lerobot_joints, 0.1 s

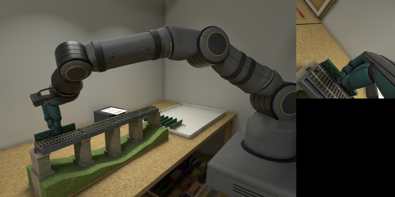R joints -48 51 16 52 -55 63 71, 489 442 996, 10 -6 -99, 99 4 10, 0, tips 13 33 104, 18 46 105, 4 46 105. Torso joints 539. Base. Camera 6 622 1181, 64 -74 -23, -76 -65 -1
{"j1.pos": -47.6, "j2.pos": 50.6, "j3.pos": 15.5, "j4.pos": 51.7, "j5.pos": -54.6, "j6.pos": 63.3, "j7.pos": 71.2, "grip.pos": 0, "thumb_x.pos": 13.2, "thumb_y.pos": 33.4, "thumb_z.pos": 104.2, "index_x.pos": 17.5, "index_y.pos": 46.2, "index_z.pos": 105.3, "middle_x.pos": 3.7, "middle_y.pos": 46.3, "middle_z.pos": 105.2, "t1.pos": 538.7, "forward.pos": 0.0, "left.pos": 0.0, "turn_left.pos": 0.0}

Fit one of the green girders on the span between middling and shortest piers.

{"j1.pos": -47.6, "j2.pos": 50.6, "j3.pos": 15.6, "j4.pos": 51.7, "j5.pos": -54.6, "j6.pos": 63.3, "j7.pos": 71.2, "grip.pos": 0, "thumb_x.pos": 13.2, "thumb_y.pos": 32.4, "thumb_z.pos": 104.2, "index_x.pos": 17.5, "index_y.pos": 47.2, "index_z.pos": 105.3, "middle_x.pos": 3.7, "middle_y.pos": 47.3, "middle_z.pos": 105.2, "t1.pos": 538.7, "forward.pos": -0.2, "left.pos": 0.1, "turn_left.pos": 0.0}
